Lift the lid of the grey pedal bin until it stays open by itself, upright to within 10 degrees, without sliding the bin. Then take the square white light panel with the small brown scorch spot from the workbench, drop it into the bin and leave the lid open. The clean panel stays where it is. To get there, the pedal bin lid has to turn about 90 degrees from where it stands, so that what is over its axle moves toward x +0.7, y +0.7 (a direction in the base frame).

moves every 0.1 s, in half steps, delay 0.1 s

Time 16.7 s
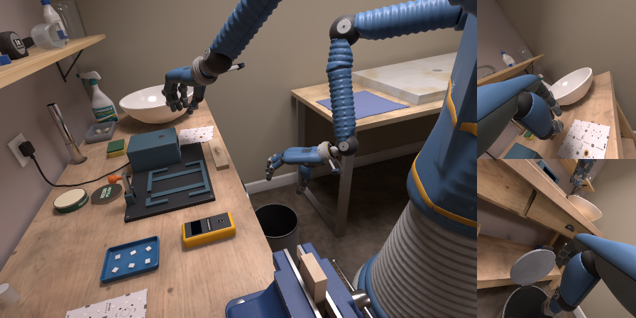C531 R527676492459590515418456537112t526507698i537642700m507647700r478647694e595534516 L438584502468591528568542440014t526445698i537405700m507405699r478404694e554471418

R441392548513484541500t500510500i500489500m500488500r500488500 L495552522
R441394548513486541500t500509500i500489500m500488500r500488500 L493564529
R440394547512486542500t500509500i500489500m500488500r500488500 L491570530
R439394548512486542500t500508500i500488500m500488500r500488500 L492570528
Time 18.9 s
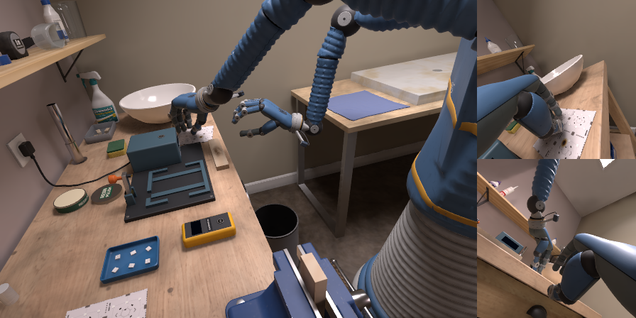C531 R488618516407534510466406504044t527540698i537609700m507610700r478611694e598528523 L435610510468591528568542440012t527443698i537405700m507405699r478404694e548494425

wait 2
Lt500505501
L511502501
L524502504
L540502508t500505501
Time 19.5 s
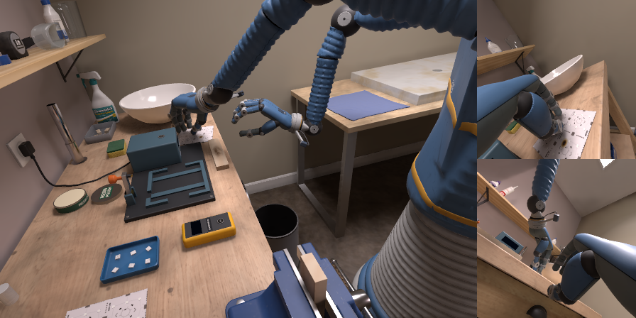C531 R487618516407535510466406504044t527540698i537609700m507610700r478611694e598528523 L435610510468591528568542441013t526444698i537405700m507405699r478404694e549494426

L553502511t500506501
L560502513
L564504515
L564504515
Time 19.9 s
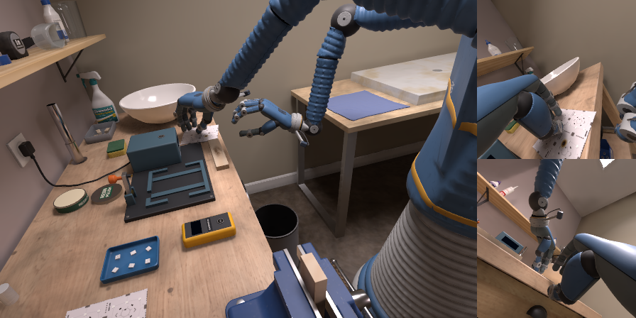C531 R487618516407534510466406504044t527540698i537609700m507610700r478611694e598528523 L441610512468590528568543441014t526445698i537405700m507405699r478404694e554492429

L564504515
L559504511t501504502
L549504509
L532506504
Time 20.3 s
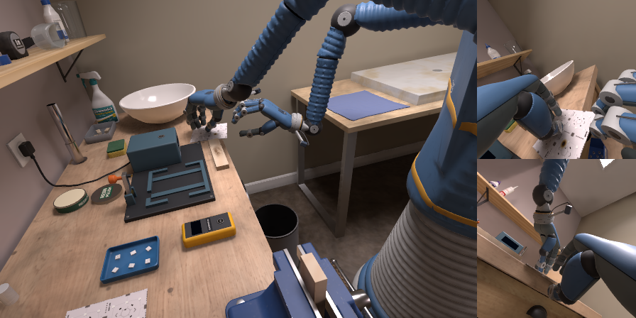C531 R487618517407534510466406504044t527540698i537609700m507610700r478611694e598528523 L451610514467590528568543441014t526445698i537405700m507405699r478404694e562489435

L518506503
Lt502505501
Lt502506501
hold
